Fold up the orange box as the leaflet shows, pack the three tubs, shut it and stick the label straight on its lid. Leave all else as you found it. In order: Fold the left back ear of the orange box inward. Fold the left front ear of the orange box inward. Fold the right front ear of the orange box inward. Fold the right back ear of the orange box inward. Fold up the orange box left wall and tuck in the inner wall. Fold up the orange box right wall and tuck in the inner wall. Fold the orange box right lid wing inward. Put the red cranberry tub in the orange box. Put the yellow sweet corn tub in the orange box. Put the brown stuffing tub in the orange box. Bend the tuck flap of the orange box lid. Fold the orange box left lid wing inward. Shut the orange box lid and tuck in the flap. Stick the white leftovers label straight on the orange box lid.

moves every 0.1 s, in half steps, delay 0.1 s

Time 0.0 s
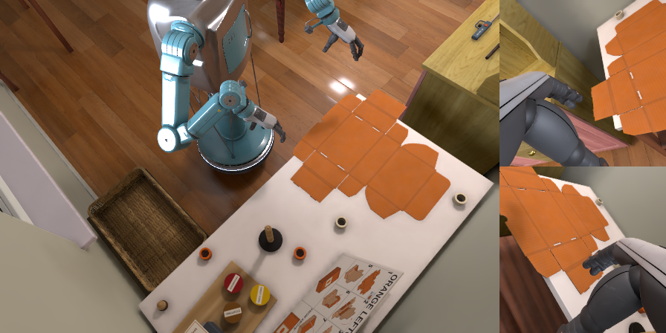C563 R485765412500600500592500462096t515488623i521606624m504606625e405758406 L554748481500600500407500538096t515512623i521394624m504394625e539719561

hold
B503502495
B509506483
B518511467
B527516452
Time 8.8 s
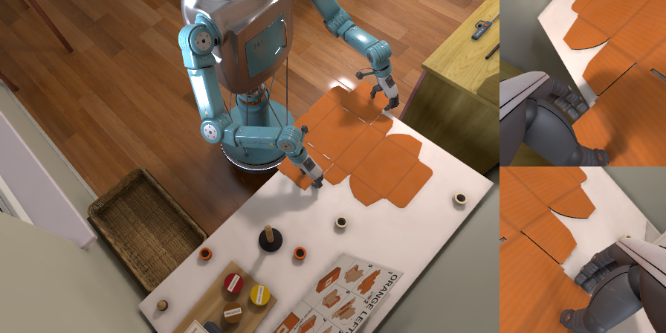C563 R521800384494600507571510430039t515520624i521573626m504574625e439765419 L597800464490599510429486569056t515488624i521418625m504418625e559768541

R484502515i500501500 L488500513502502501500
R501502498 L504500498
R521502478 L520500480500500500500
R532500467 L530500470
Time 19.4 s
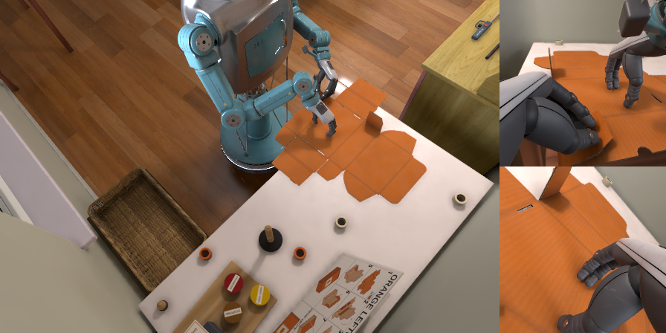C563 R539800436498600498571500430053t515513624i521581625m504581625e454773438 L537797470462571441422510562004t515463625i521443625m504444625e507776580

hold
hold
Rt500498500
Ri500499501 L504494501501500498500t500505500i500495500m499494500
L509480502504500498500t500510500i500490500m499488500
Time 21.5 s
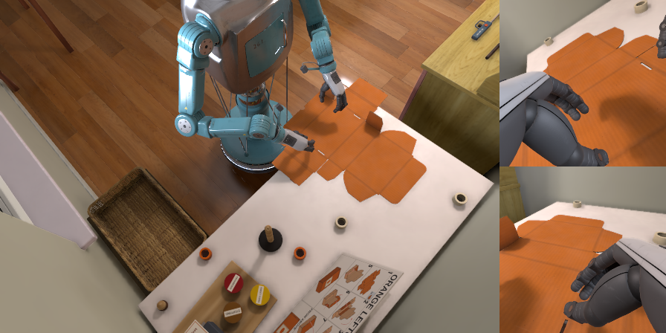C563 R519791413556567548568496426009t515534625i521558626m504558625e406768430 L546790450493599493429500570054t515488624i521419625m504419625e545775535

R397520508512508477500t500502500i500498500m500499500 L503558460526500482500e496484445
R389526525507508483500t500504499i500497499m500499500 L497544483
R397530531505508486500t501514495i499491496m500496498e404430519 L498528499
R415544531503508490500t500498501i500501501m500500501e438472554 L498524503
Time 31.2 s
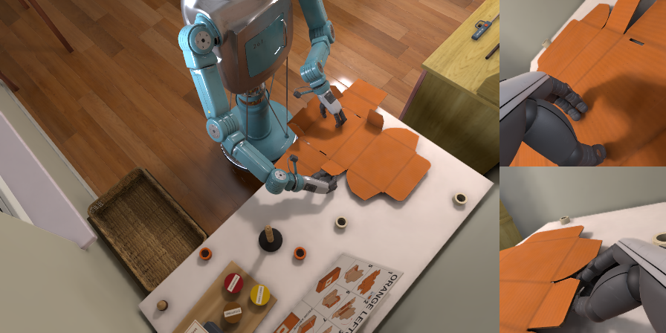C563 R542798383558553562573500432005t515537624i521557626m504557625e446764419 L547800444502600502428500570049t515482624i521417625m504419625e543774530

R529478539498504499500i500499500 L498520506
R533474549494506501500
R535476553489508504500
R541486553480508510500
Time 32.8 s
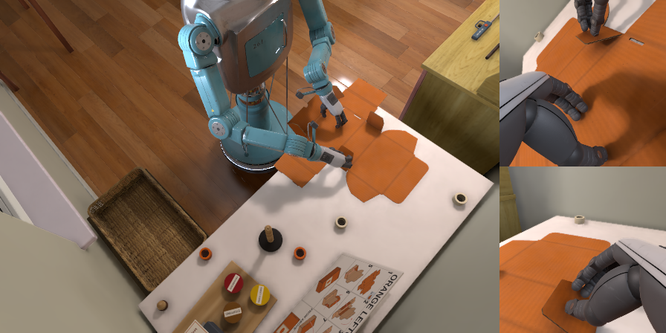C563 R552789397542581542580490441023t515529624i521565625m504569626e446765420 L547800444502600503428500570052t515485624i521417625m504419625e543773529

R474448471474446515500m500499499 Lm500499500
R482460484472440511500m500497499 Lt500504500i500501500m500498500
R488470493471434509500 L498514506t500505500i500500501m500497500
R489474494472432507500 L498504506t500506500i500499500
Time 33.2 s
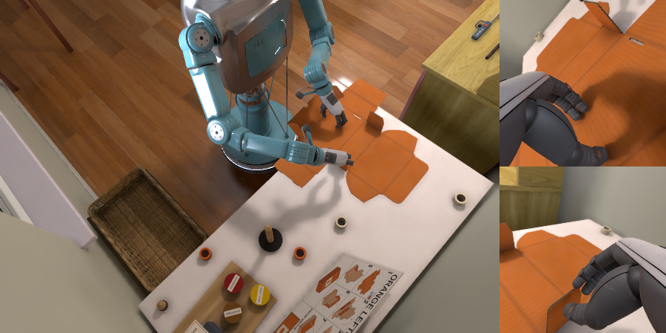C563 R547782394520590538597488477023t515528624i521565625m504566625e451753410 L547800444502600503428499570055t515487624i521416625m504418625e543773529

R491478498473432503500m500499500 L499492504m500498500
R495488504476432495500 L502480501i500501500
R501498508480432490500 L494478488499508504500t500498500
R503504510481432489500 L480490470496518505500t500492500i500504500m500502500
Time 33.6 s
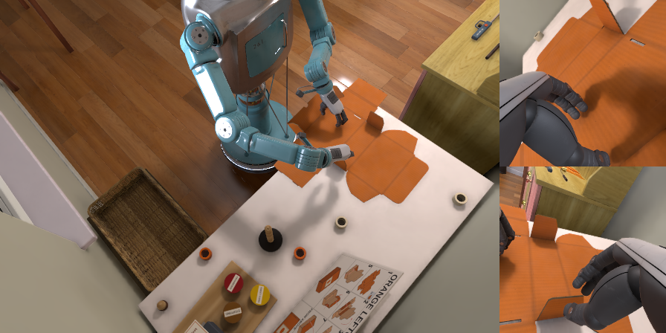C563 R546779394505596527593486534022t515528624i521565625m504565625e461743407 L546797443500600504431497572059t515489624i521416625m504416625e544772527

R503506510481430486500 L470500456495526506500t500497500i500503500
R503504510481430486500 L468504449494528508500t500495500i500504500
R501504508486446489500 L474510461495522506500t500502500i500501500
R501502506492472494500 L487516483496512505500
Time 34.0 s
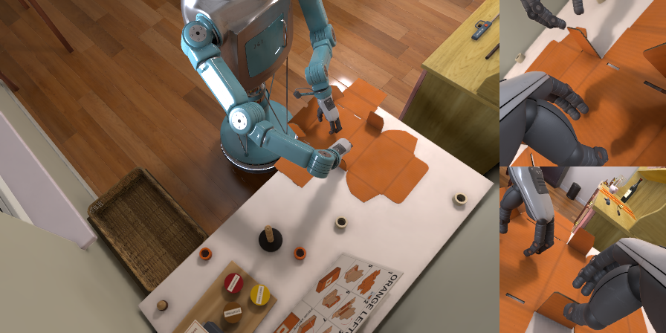C563 R546780395504598518570484569022t515528624i521565625m504565625e474733409 L541797435496600501444497583051t515485624i521420625m504418625e543771523

L497524498i500499500
L499526502e503504510
L498522503m500500501
hold
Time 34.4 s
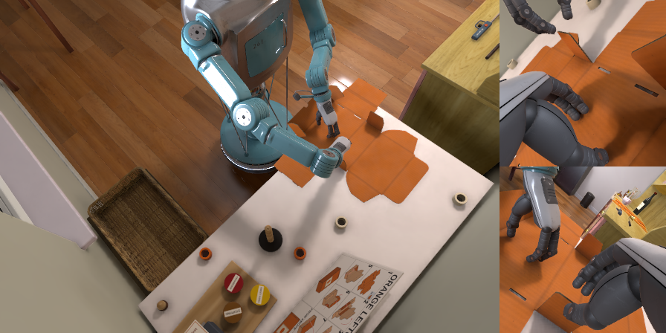C563 R546780396505598517568484572022t515528624i521565625m504565625e475732410 L540800434496600498445499584053t515487624i521420625m504419624e543771524

L498520503504500501500i500499501
hold
Li500498501m501499502
Lm501498502
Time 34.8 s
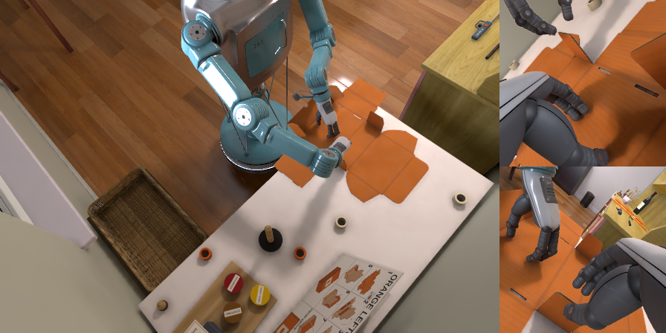C563 R546780396505598517568484572022t515528624i521565625m504565625e475732410 L540800434497600498445500584053t515488624i521420626m504420625e543771524

hold
R501502496 Li500497500
Li501496500
R502502497 Lm501497502
hold
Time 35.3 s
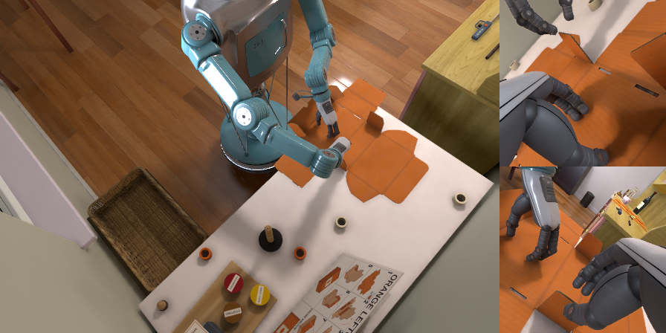C563 R546780395505598517568484572022t515528624i521565625m504565625e475732410 L540800434497600498445500584053t515488624i521419625m504420625e543771524

Li500497500
hold
R500506500 Lm501496502
R499524504498500493500
R498542509494502488500t500502500i500497500m500498500 Lt499500501m501496503
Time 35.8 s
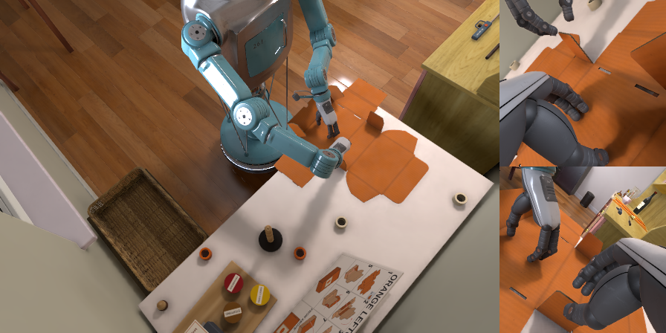C563 R546782396506598516567484572022t515528624i521565625m504565625e474734410 L540800434498600498445500584054t515488624i522417625m504420625e543771524

R500540507496502489500t500505500i500495500m500496500 Lm501495503
R499530504i500495500m500496500 Li499500500
R502524501t500504500i500495500m500496500 Li500502500
R500524503t500504500i500495500m500496500 Li500502500
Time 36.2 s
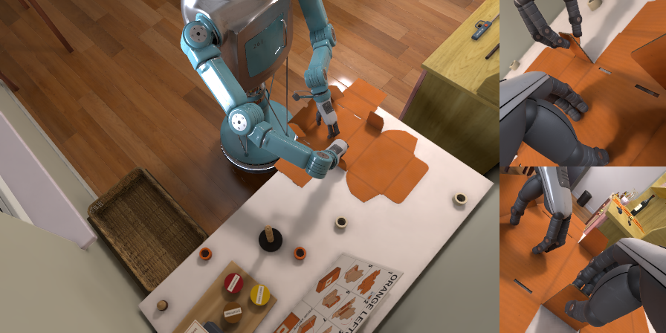C563 R546789397511598514567482572012t515533624i521559625m504560625e470740411 L540800434497600499445500583054t515487625i521418625m504420625e543771524

R502516501t500504500i500495500m500496500 Lt500498499m500498501
Rt500504500i500495500m500495500 Lt500494499i500504500m500501500
Rt500504500i500494500m500495500 Lt500491499i500505500m500502500
Rt500504500m500495500 Lt500494500i500504500m500501501
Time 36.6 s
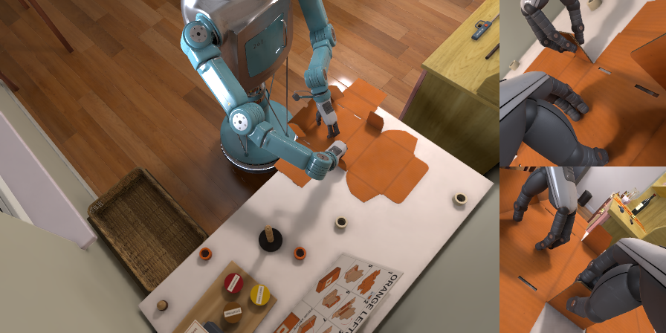C563 R546791397511598514567482572003t515537624i521554626m504555625e471741411 L540800434497600498445500584051t515485624i521419625m504420625e543771524

Ri500497499m500495500 Lt500497500
Rt500505498i500496498m500500499 Lt500499500i500502500m501500501
Rt501513495i499491496m500498498 Lt500501500m501499501
R498502499t502520492i498487495m500496497 Li500501500
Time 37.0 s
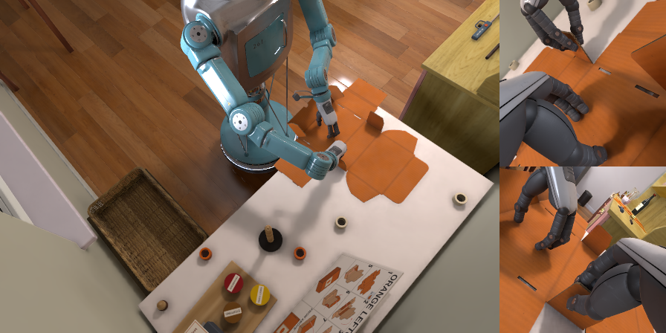C563 R546791397511598514567482572000t515539624i521552625m504554625e471741411 L540800434497600498445500584050t515484624i521419625m504420625e543771524

R495500504495500496500t502520492i498486494m500495497 Lt500501500
R488496513489498492500i499485494m500494497 Lt500502500
R480496520483498485500
R475500527481500481500
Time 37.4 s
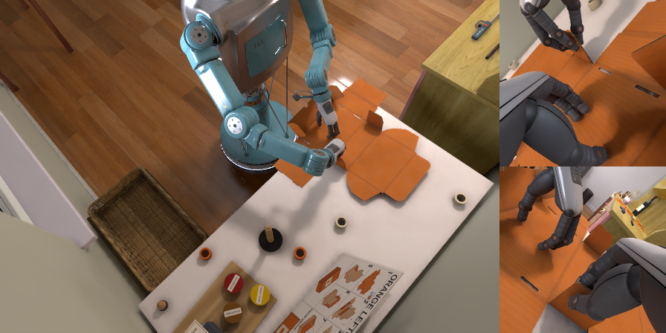C563 R544790400519598505566484574000t515539624i522552626m504552624e462747410 L540800434497600498445500584050t515486624i521421625m504422624e543771524

R473506530483500480500t503520492m501495498 Li500499500
R473512530486500482500
R476520529490500487500
R476528529493502492500
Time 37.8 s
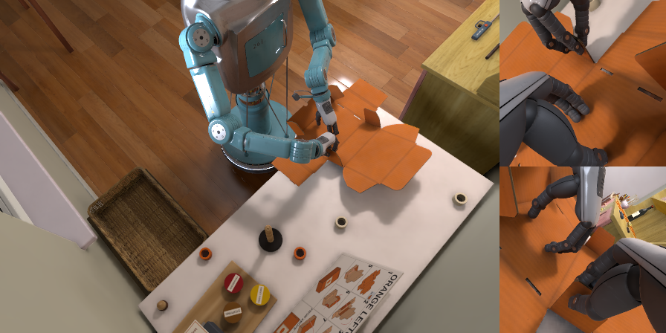C563 R540790404532595494565483575000t514540624i522552626m504552624e447756412 L540800434497600499446499584050t514487624i522422625m504423624e543771524

R477536531496506495500
R480542530500512500500
R489546529508524506500
R500546527516540509500 L502520504
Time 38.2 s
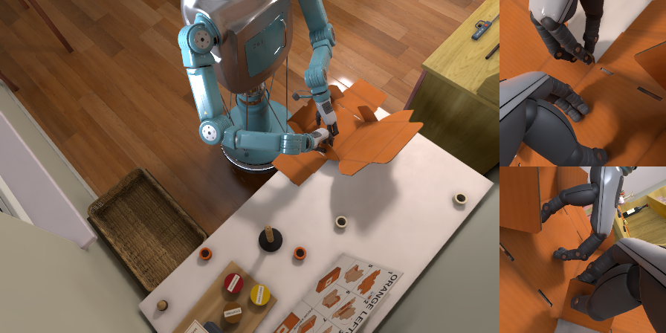C563 R537793409533594489574482565000t509542623i522553626m504554625e439761415 L540800434497600499446499584050t514486624i522421625m504422624e543771524

R509544524519548511500
R515542521520548510500
R517540517521548508500
R518540516522548507500
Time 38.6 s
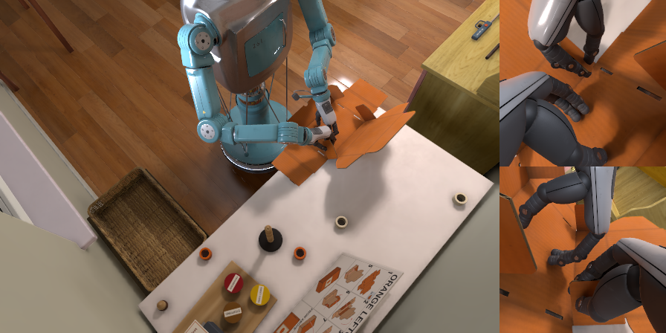C563 R539795413526596488593479531000t504543621i523553626m504554625e437766421 L540800434497600499446499584050t514486624i522421625m504422624e543771524

R516544512519538504500
R513548510515524503500
R505554506512510504500t515515496
R502560504510502503500
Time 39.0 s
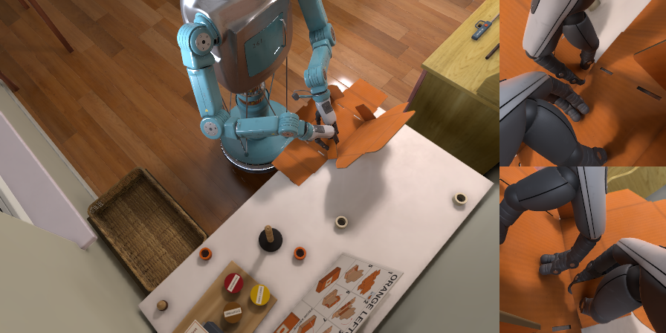C563 R541796414524596488596478514000t500544620i523555627m504554625e439770427 L540800434497600499446499584050t514485624i522420625m504421624e543771524

hold
R500554500
hold
R500552497
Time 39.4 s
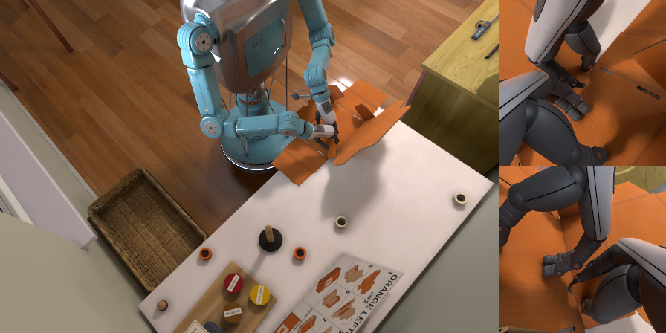C563 R541797415525596486596477514000t500544619i523556627m504554625e438771428 L539800434497600499446500584050t514485624i522420625m504421624e543771524

hold
R500548497
R500538497
R501528496
R502516497
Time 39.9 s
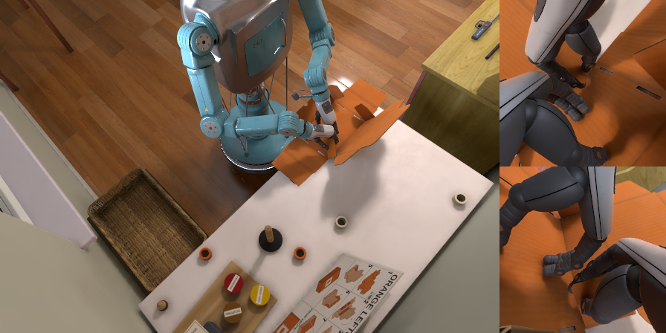C563 R541797414524596487596477514000t500544619i523555627m504555625e438771427 L540800434497600499446499584050t514485624i522420625m504421624e543771524

R504508498511494506500t511510498i497487495m500495497
R507504498505490516500t503503499i499498499m500499499
R508502496499486529500t499500500i501503501m500501500
R509498494495486534500t500499500i501504501m500501500
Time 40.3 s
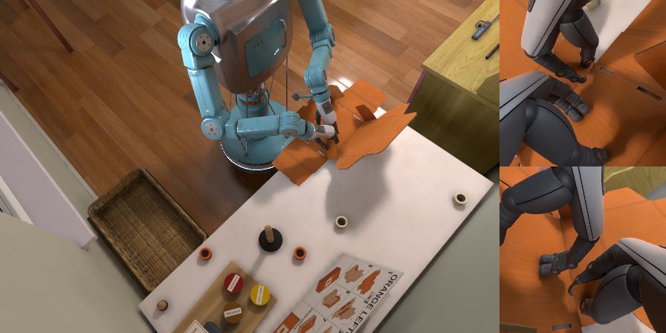C563 R541795413517598488598485517000t500543619i522554626m504555626e443768423 L540800434497600499445499584050t514487624i522421625m504422624e543771524

R506494492495484531500t500498500i501504500m500502499
R498490486498472516500t501497500i500504500m500502499
R493486482502460501500t504492502i500508500m500507500
R491484478505454494500t509489503i499507499
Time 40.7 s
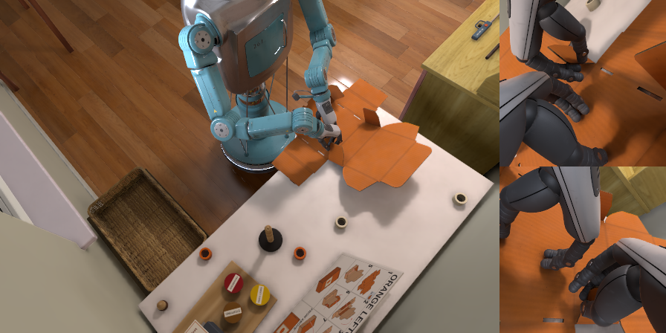C563 R540793411503599486594502533003t499541619i523559627m504558625e449761417 L540800434497600499446499584050t514487624i522421625m504422624e543771524

R492486477506454492500t511490504m500504500
R495488474510456490500t510494503i499501499
R494490471514460491500t507499502i499500500
R497492468521464488500i499499500
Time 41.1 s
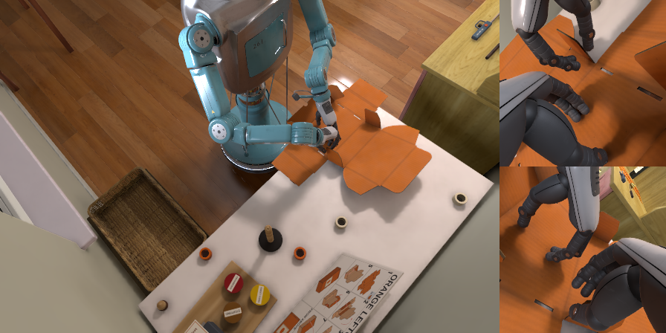C563 R539790406514599496577492564019t512530624i522564625m504563625e450756413 L540800434497600499446499584050t514487624i522421625m504422624e543771524

R498494469522470487500t502501500
R500498480514482491500
R502500491
Rt501499500
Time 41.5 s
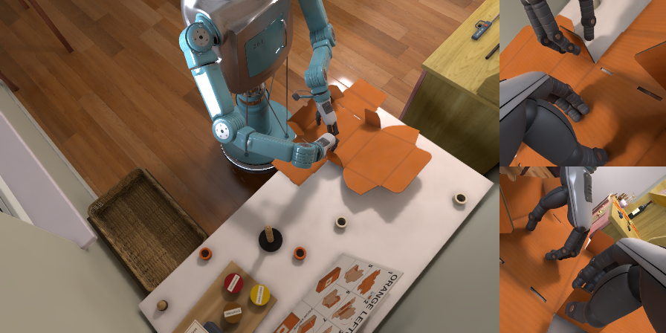C563 R539788403520598509566480573018t514531624i521563625m504563625e455753411 L540800434497600499446499584050t514487624i522421625m504422624e543771524

hold
hold
hold
R508504493503500502500
R512504487507500508500
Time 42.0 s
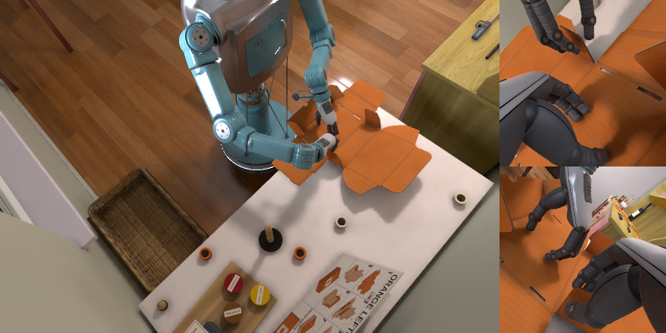C563 R539789402519598509566480572019t515530624i521563625m504563625e456752411 L540800434497600499446499584050t514487624i522421625m504422624e543771524

R516504485508500509500
R515504486508500509500
hold
R504502495
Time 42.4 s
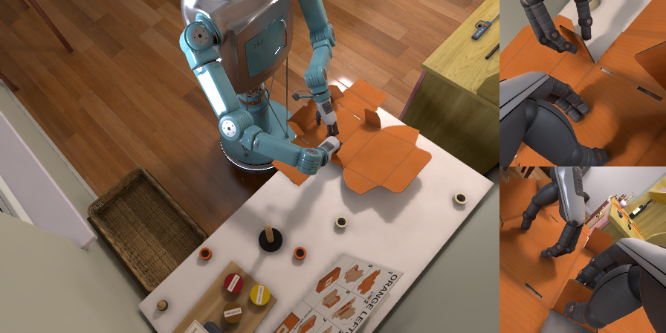C563 R542789400514598515567480571019t515530624i521563625m504563625e462748411 L540800434497600499446499584050t514487624i522421625m504422624e543771524

hold
Rt500504500i500495500m500495500
hold
Rt500504500i500495500m500495500
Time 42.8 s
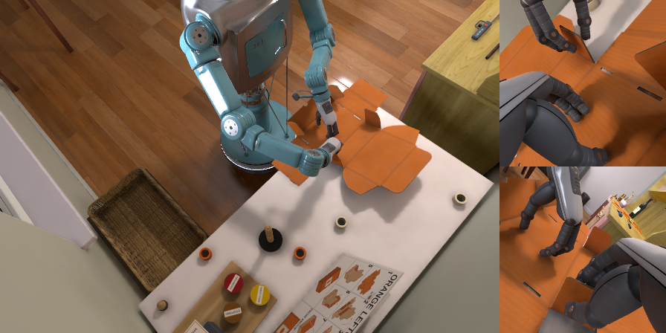C563 R542789400514598514567480571012t515533624i521560626m504560625e463748411 L540800434497600499446499584050t514487624i522421625m504422624e543771524

Rt500504500i500495500m500495500
Rt500504500i500495500m500495500
Rt500504500i500494500m500495500
Rt500504500i500495500m500495500
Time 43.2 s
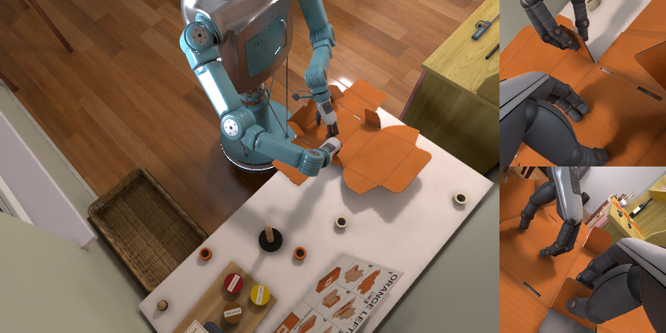C563 R542789400514598514567480571004t515536624i521555626m504555625e462748411 L540800434497600499446499584050t514487624i522421625m504422624e543771524

Rt500504500
Rt501510497i499493497m500497498
Rt502521491i499487493m501494496
Rt504529485i498482490m501491494
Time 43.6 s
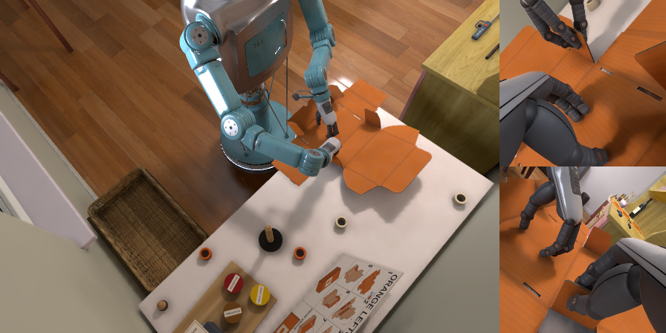C563 R542789400514598514567480571000t515538625i521552626m504552625e462748411 L540800434497600499446499584050t514487624i522421625m504422624e543771524

Rt503527487
Rt503527487i497481491m500490495
hold
hold
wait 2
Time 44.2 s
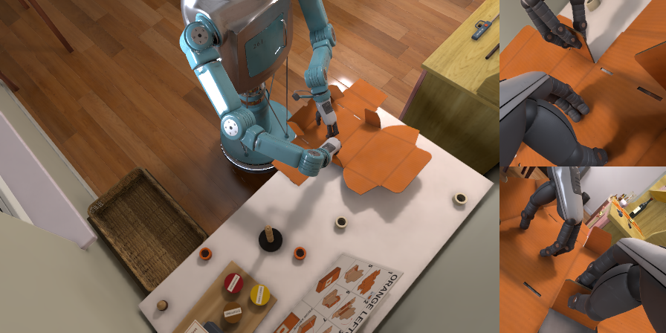C563 R542789400514598514567480571000t515540624i521551625m504552625e462748411 L540800434497600499446499584050t514487624i522421625m504422624e543771524

hold
R493500510492502491500
R482502521482502484500
R475506527480500480500
R477512528483500483500
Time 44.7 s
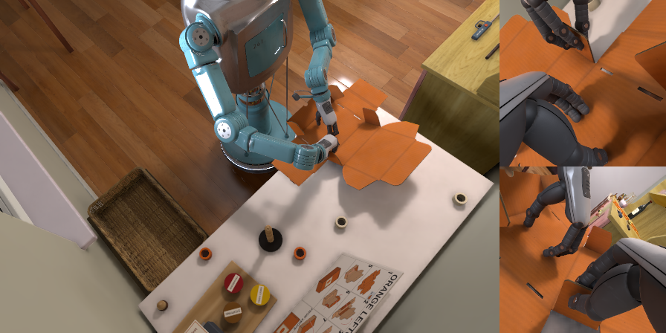C563 R539789403524597504566481573000t514540624i521551625m504552625e452755412 L540800434497600499446499584050t514487624i522422625m504422624e543771524

R478518526488500486500
R478524526493502490500
R481530523495504494500
R482534524500504497500
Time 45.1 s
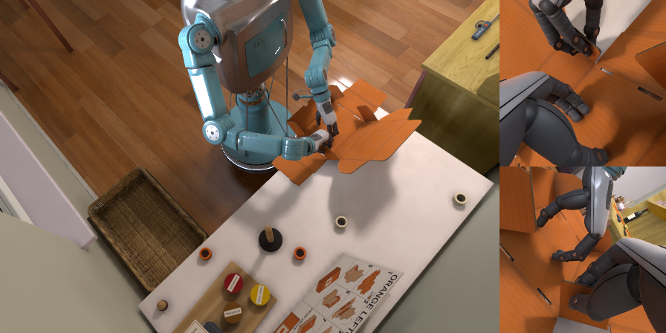C563 R535791408534594495566480573000t513540623i520551625m504552624e442761415 L540800434497600499446499584050t514487624i522421625m504422624e543771524

R483538523503508500500
R486540522506510502500
R491534516506506505500
Rt508526488i499479490
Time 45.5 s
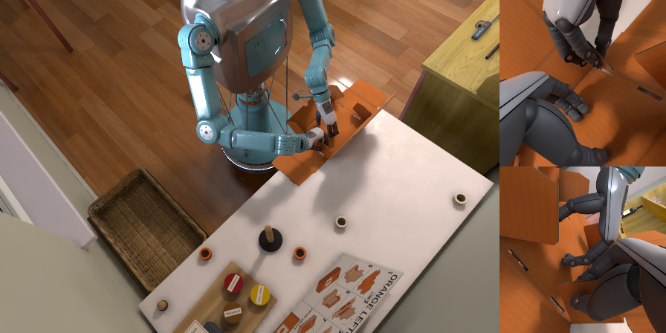C563 R533795411535593494569479569000t512541623i520552626m504553625e437764418 L540800434497600499446499584050t514487624i522421625m504422624e543771524

hold
hold
R501526508510516507500t508527487i499478489m501489495
R505534514514532508500
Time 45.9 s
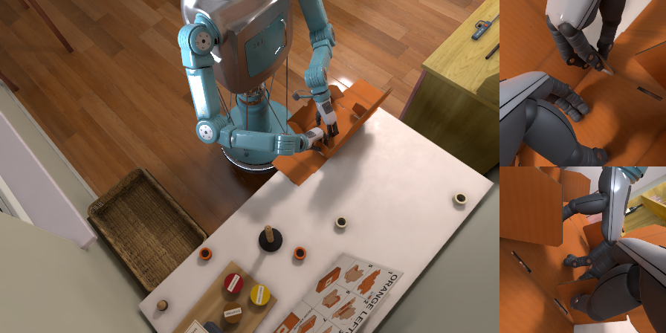C563 R534796412534594494574478563000t513541623i521552626m504553625e436765419 L540800434497600499446499584050t514487624i522421625m504422624e543771524

R510534513516544509500t509528486
R517526510516548509500
R521522508516552509500
R521522508516550509500
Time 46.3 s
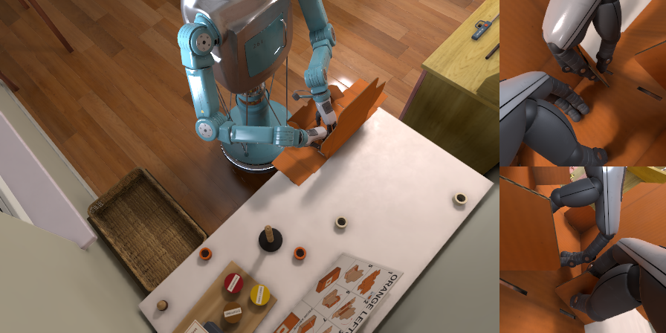C563 R536797414529595491590476537000t513541623i521552626m504553625e435770425 L540800434497600499446499584050t514486624i522421625m504422624e543771524

R518526506514544508500t508527487i498477488
R514530505511534508500
R506538505508518506500
R500544503t506527487i498478489
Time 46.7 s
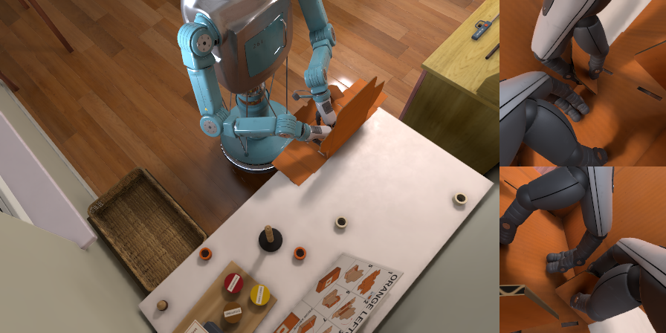C563 R540797415526596489596476513000t513542623i520553626m504553624e437773431 L540800434497600499446499584050t514486624i522421625m504422624e543771524

R496546502
hold
R498544503506500509500
hold
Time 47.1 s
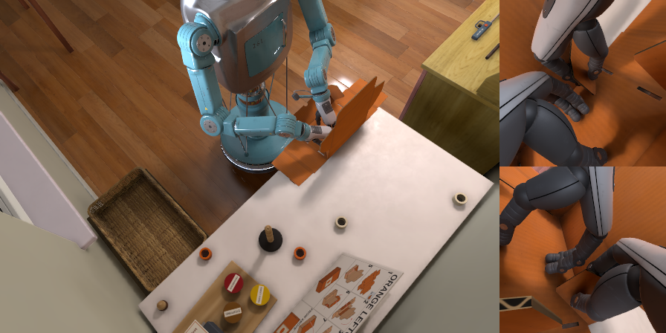C563 R540798414526596489596475512000t513542623i522553626m504553625e437773432 L540800434497600499446499584050t514486624i522421625m504422624e543771524

hold
R496544502
L504504505t501503500i499497500m500496501
L505472506t501509501i499490501m500489502
L520438513500496503500t500517501i500485501m500483501
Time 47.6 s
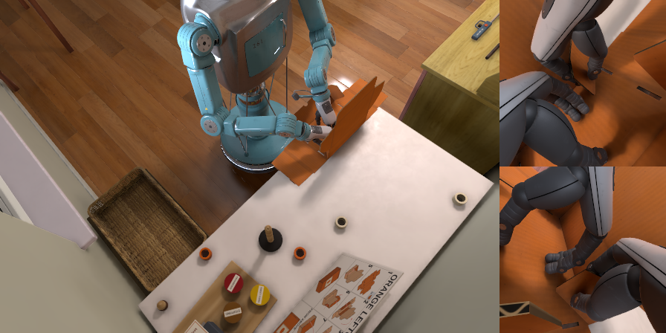C563 R540798414526596489596475512000t513542623i522553626m504553625e437773432 L540799435496600500445498584054t515487624i521418625m505419625e544771524

L542414524498490503500t500517500i500485500m500484500e543478499
L560412540495484504500i500490499e576464514
L570418547494484505500t500504499e583462526
L578436560493490510500e566476552
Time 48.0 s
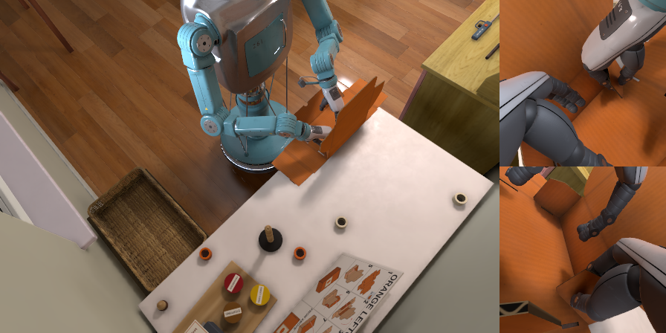C563 R540798414526596489596475512000t513542623i522553626m504553625e437773432 L550780443494600495438500579089t515505625i521401625m504401626e556765527

L589460575489496514500e553492586
L591482589484498518500e541502623
L582496598479498522500e515510641
L558510603473496523500
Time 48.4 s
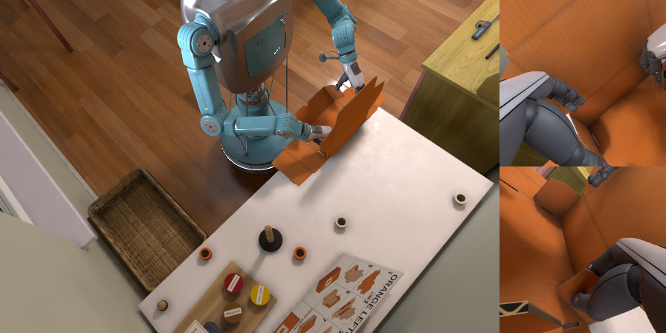C563 R540798414526596489596475512000t513542623i522553626m504553625e437773432 L567774461482597483436502577090t515506624i521401625m504401625e564765550

L529526606465494524500e475488693
L508536608462490524500e475448713
L499538599463490523500e474414697
L496540589465490521500e473396661
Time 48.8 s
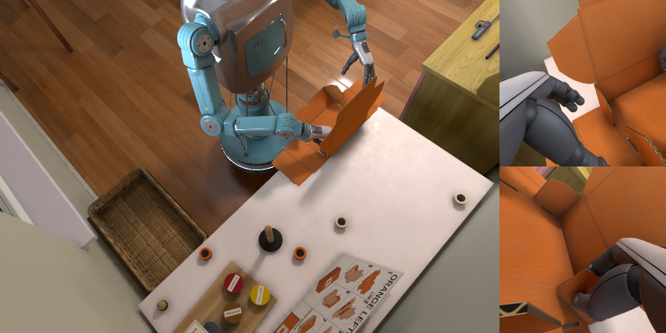C563 R540798414526596489596476512000t513542623i522553626m504553625e437773432 L569779482469585458431511572090t515506624i521401625m504401625e558756591

L491548580462486521500e451416623
L479568572457476521500e403476587
L473586567456466520500
L473598557461466516500
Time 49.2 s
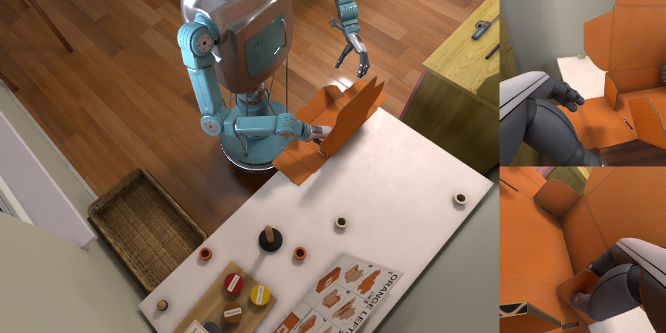C563 R540798414526596489596475512000t513542622i522553626m504553625e437773432 L566789496466567433421519558090t515506624i521401625m504401625e541748611

L479602542468472513500
L488604523478480509500
L503594502486486505500
L531560468
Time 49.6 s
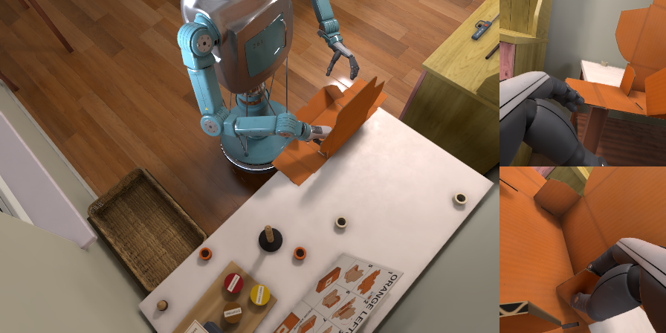C563 R540798414526596489596476512000t513542622i522553626m504553625e437773432 L562809503476548416410522538090t515506624i521401625m504401625e531756608

L551524448
L541504461500500500500
hold
hold
